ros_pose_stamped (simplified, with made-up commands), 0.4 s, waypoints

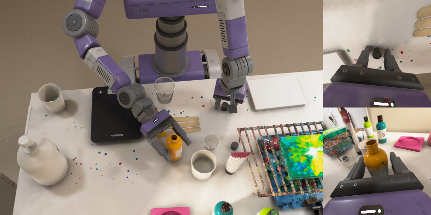R 685 -50 60, 79 57 -23, 59 -81 0, 72. L 521 133 14, 0 0 -100, -35 -94 0, 42. Camera 1056 -115 941, -51 3 -86, 8 100 -2
right_pose: {position: {x: 0.6853, y: -0.0504, z: 0.0604}, orientation: {x: -0.745, y: -0.243, z: -0.590, w: 0.192}}
right_gripper: {position: 0.0715}
left_pose: {position: {x: 0.5214, y: 0.1327, z: 0.0137}, orientation: {x: 0.984, y: -0.177, z: -0.001, w: 0.001}}
left_gripper: {position: 0.0421}

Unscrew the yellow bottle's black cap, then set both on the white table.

right_pose: {position: {x: 0.6769, y: -0.0565, z: 0.0672}, orientation: {x: -0.745, y: -0.243, z: -0.591, w: 0.192}}
left_pose: {position: {x: 0.5214, y: 0.1327, z: 0.0282}, orientation: {x: 0.984, y: -0.177, z: -0.001, w: 0.001}}
left_gripper: {position: 0.0442}
